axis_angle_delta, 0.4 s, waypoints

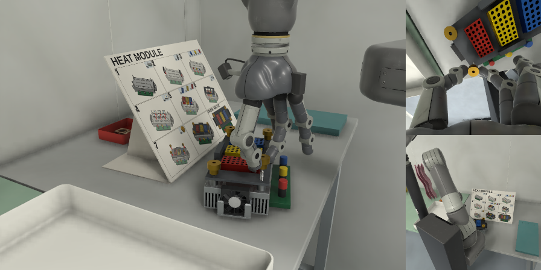R 264 249 116, 0 0 -100, 0 -100 0, 20, tips 0 -23 175, 30 95 176, 0 21 177, -30 97 176. Base. Camera -67 699 361, 69 -64 -35, -68 -73 0

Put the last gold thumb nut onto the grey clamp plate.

position: 0.1 0.0 -1.0; gripper: 0.5; thumb: 0.0 1.1 -0.4; index: 0.0 -0.1 -0.1; middle: 0.0 -1.6 -0.6; ring: 0.0 0.0 0.0
base: 0.0 0.0 0.0
